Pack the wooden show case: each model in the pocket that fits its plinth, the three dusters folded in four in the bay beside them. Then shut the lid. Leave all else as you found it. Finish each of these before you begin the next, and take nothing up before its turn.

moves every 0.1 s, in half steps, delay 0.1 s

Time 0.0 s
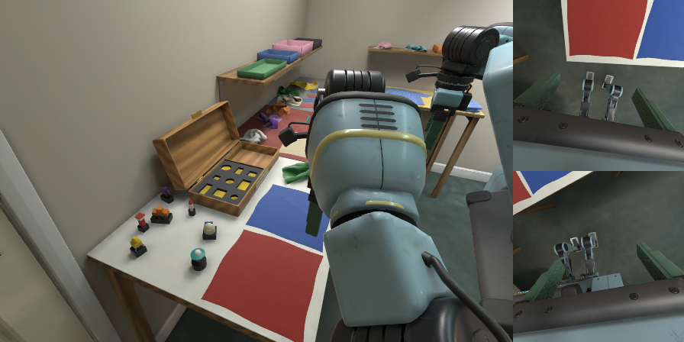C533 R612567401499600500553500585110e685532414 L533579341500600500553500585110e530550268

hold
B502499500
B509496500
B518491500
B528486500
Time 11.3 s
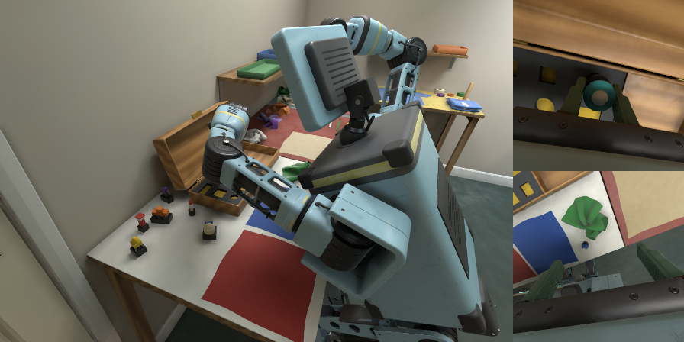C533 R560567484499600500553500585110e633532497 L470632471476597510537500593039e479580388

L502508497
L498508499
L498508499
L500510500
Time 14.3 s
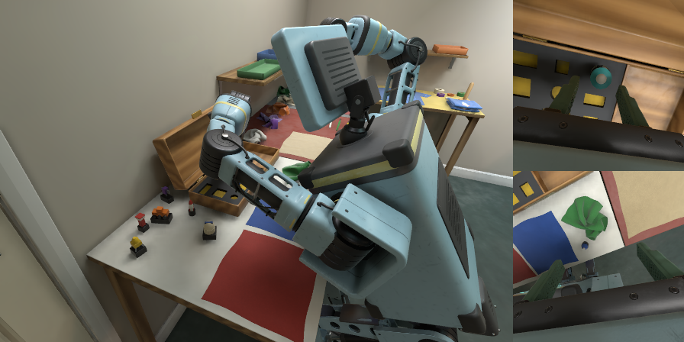C533 R560567484499600500553500585110e633532497 L472620466476597510541501591057e478574384

L485480424500518497504
L479482419500520497500
L475486424498522499500e470496418
L473492434497528498500e477498428
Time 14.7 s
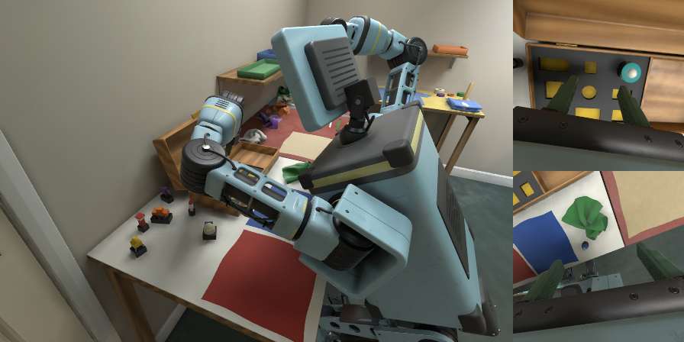C533 R560567484499600500553500585110e633532497 L468617449479597513554500584061e470573366

L472496442497532498505e480508435
L466498437498532496500e481512433
L459500430500530497500e483512423
L457502426498532499500
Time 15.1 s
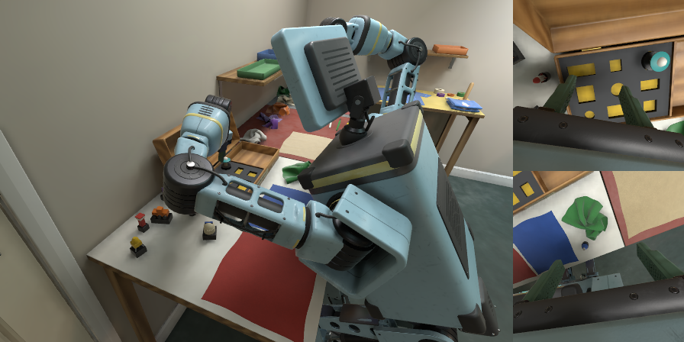C533 R560567484499600500553500585110e633532497 L461616435485597516572500570066e466575351

L456502427497532498505
L455502432497532498500
L453502438498532499500
L450504446498534499500
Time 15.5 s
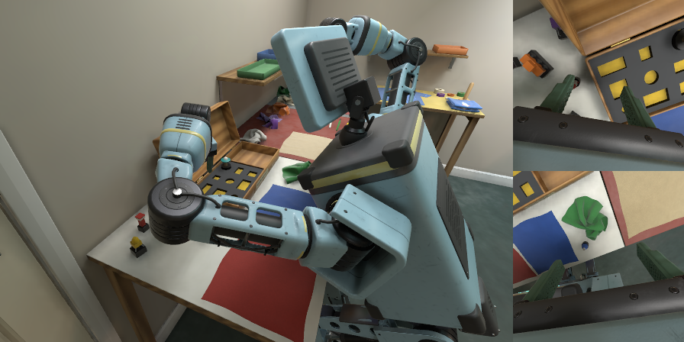C533 R560567484499600500553500585110e633532497 L451616421490598518587500550071e465579336

L449506454498534499503e502508462
L447506461497534500500
L448504466497532500500
L451508468498532499500
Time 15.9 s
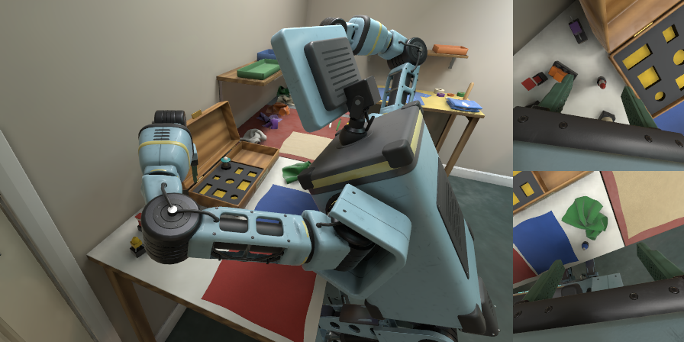C533 R560567484499600500553500585110e633532497 L440617412495598518596500527074e465582330

L453508472498534499503
L461510475497534500500
L468512480497532500500
L464522478499526502500
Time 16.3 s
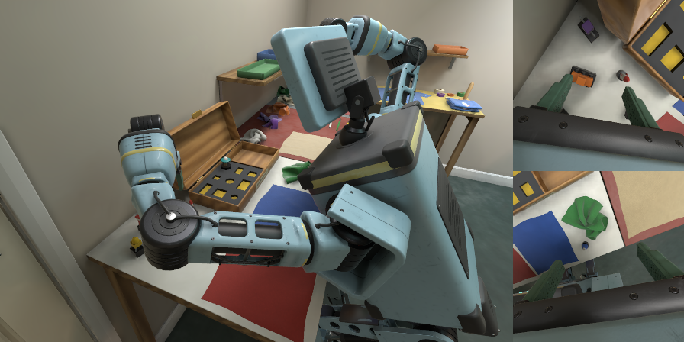C533 R560567484499600500553500585110e633532497 L432619406500598518600500503077e465584330

L462536478500518500500
L468550483500510500500
L478556490e498516496
L487548494
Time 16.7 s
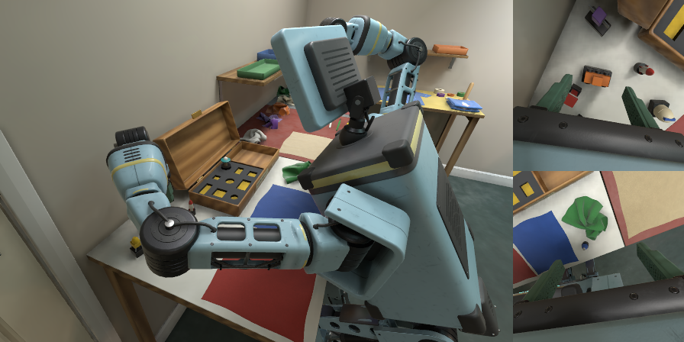C533 R560567484499600500553500585110e633532497 L425629403502598517600500493077e464588329

L495534497
L500520500
hold
L500500500
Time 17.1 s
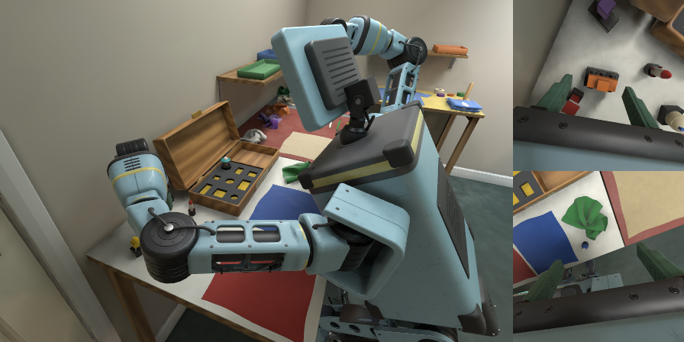C533 R560567484499600500553500585110e633531497 L424634402501598517600500494077e464590328

hold
L500500500
L502508501
L504518501
L506528502
L506534502
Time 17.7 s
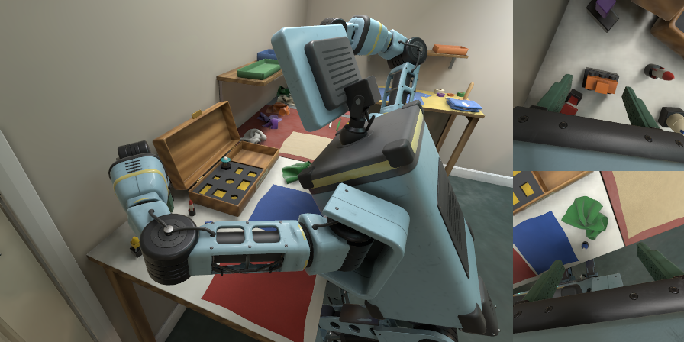C533 R560567484499600500553500585110e633531497 L425637403501598517600500494077e464591328

L504534501
L503530500
L502522501
L502516501
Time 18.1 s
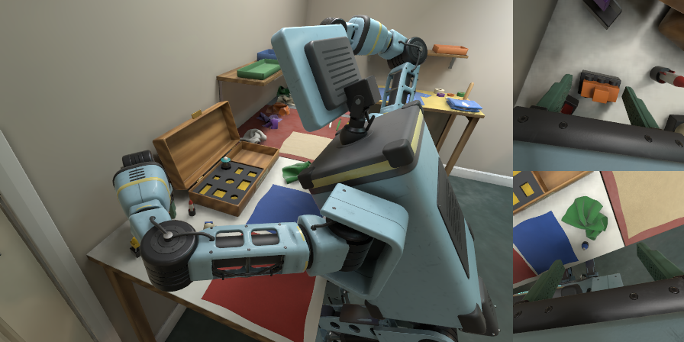C533 R560567484499600500553500585110e633531497 L426644403501598517600500494077e464594327

L502508501
hold
hold
L500500500500498500477
hold
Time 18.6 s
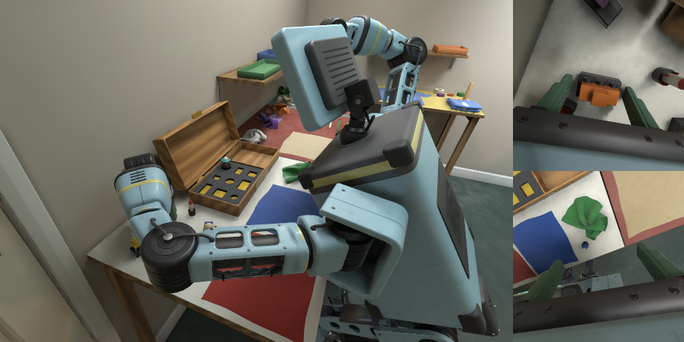C533 R560567484499600500553500585110e633531497 L426645403501598517600500494077e464595327

hold
hold
hold
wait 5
L500480500
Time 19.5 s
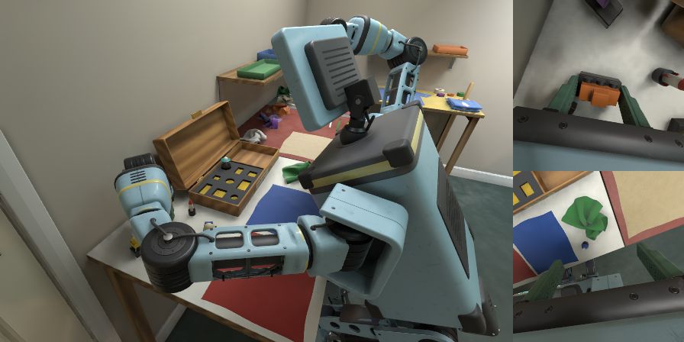C533 R560567484499600500553500585110e633531497 L426645403501598517600500494059e464595327

L500458500
L500432500
L502418501e500460510
L508408506e502452511
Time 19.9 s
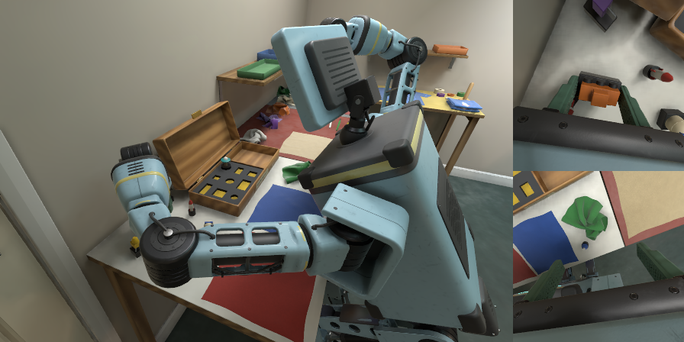C533 R560567484500600500553500585110e633531497 L426632403501598517600500494059e464589328

L516414509
L530434516498494499500
L540454523498488499500
L539476525500478500500
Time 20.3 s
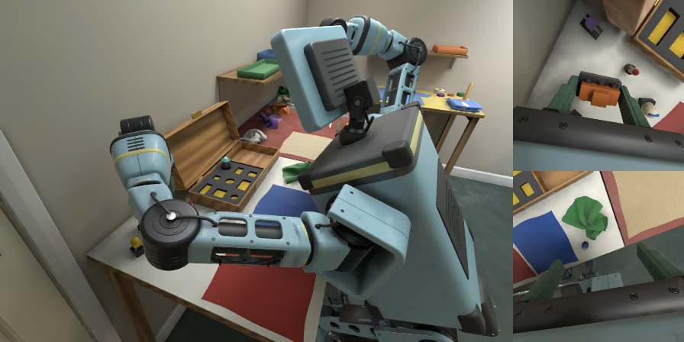C533 R560567484499600500553500585110e633532497 L432617406500599517600500499059e465583330

L534490521500470500500
L542498524500466500500
L551500531500466500500
L560500537500466500500e501484516
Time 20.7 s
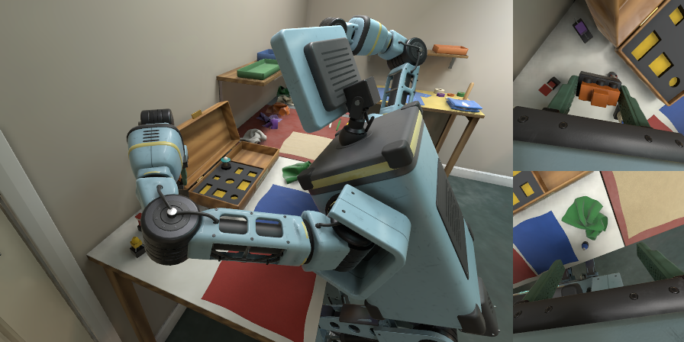C533 R560567484500600500553500585110e633532497 L441616412496599517597500523059e465581331

L561500538500466500500
L562500536500466500500
L562502536500466500500
L561500535500466500500
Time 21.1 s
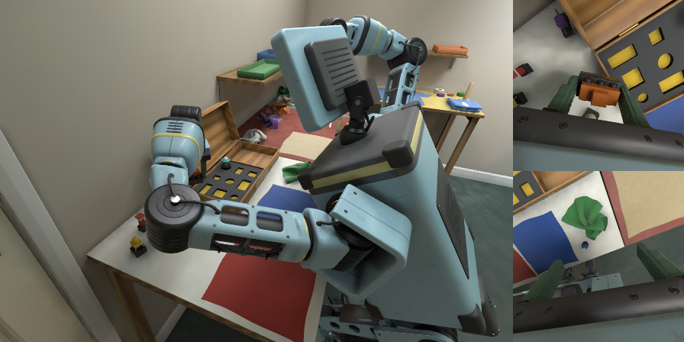C533 R560567484500600500553500585110e633532497 L454616420491599515588501547059e465578336

L562498536500466500500
L562498536501466498500
L562500536501466498500e507480546
L562500536500464500500e510474548
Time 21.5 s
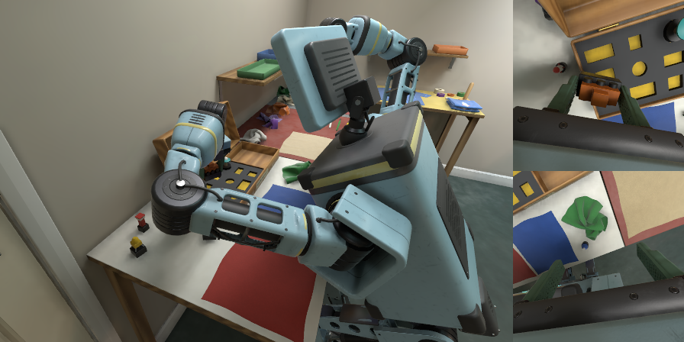C533 R560567484500600500553500585110e633532497 L468616428488599513574500567059e466575345

L561500535500464500500
L556500532500466500500
L549500527500466500500
L538500522500466500500
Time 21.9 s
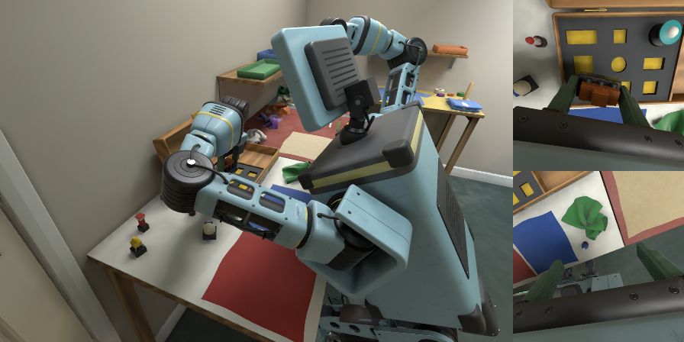C533 R560567484500600500553500585110e633532497 L480616435485598509554501584059e468571356

L530504516500468500500
L537516521501476498500
L547532528501488498500
L538548522500496500500e506512533
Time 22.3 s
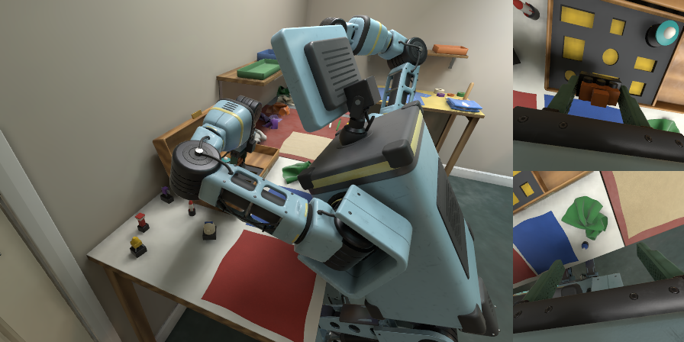C533 R560567484500600500553500585110e633532497 L488620439484599507538500592059e470571364

L521556512e501518520
L507550505e498520510
L502538501
L500518500
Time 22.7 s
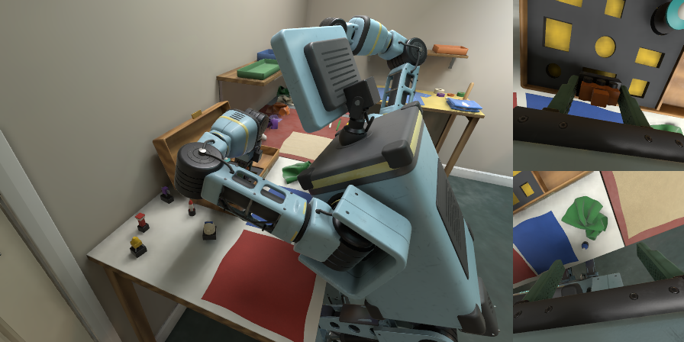C533 R560567484499600500553500585110e633532497 L491630441484599506538500593059e470574366

hold
hold
L500502500
L500506500500498500500
L500510500
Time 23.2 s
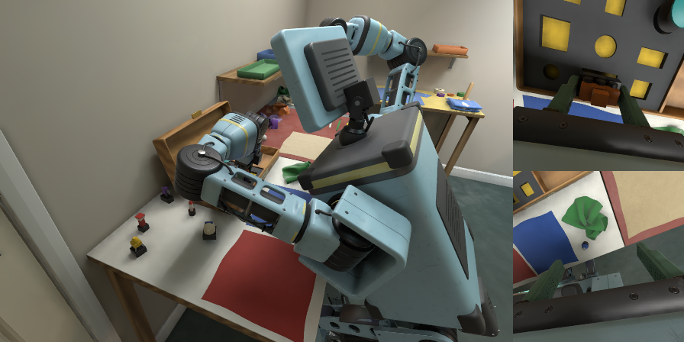C533 R560567484499600500553500585110e633532497 L491631441484599506538500593059e470575366

L500510500
L500510500500498500500
L500510500
L500510500
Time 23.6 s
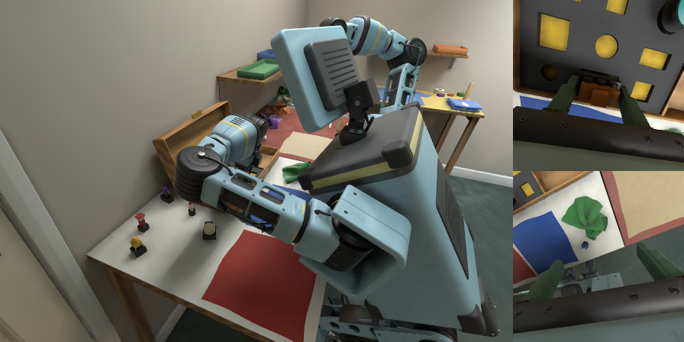C533 R560567484499600500553500585110e633532497 L491633441484599506536500593059e470576367

L499508502
L500508500
L500510500
L500512500
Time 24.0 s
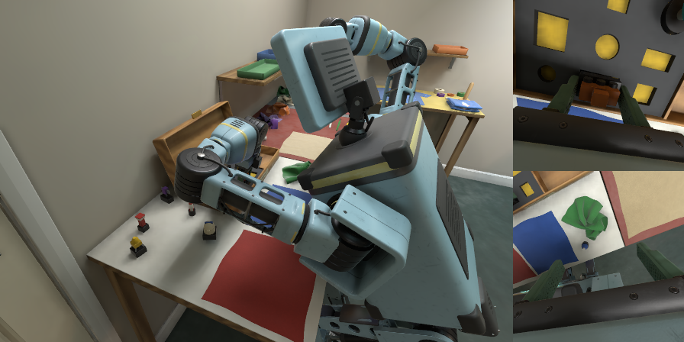C533 R560567484499600500553500585110e633532497 L491635441484599506536500593059e469577367

L500512500
L500510500
hold
L500500500
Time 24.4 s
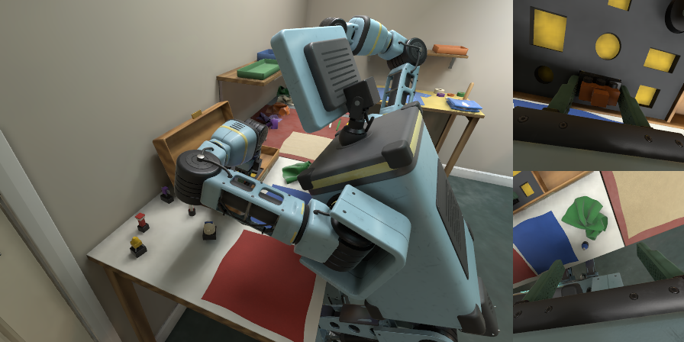C533 R560567484499600500553500585110e633532497 L491637441484599506536500593059e469578367

hold
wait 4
L500500500500500500513
hold
hold
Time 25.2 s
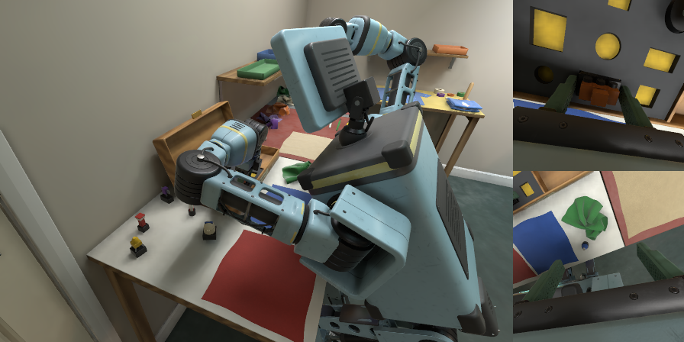C533 R560567484499600500553500585110e633532497 L491637441484599506536500593072e469578367

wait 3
L500496500
L501486498
L503474500
L504462498
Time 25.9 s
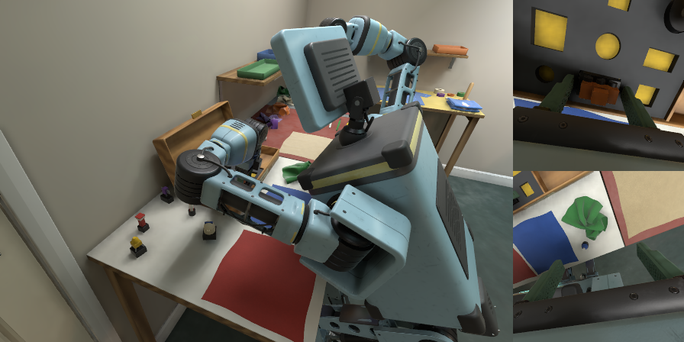C533 R560567484499600500553500585110e633532497 L491635441484599506536500593072e469577367

L506456499
L504454498
L504464498
L501480498
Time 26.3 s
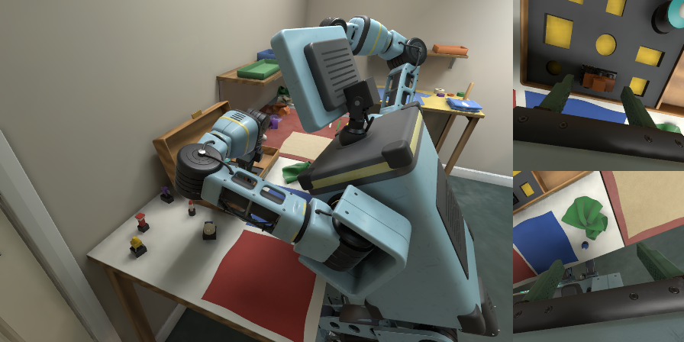C533 R560567484499600500553500585110e633532497 L492626440484598506536500593072e470573366

hold
hold
hold
L491486496500500500497
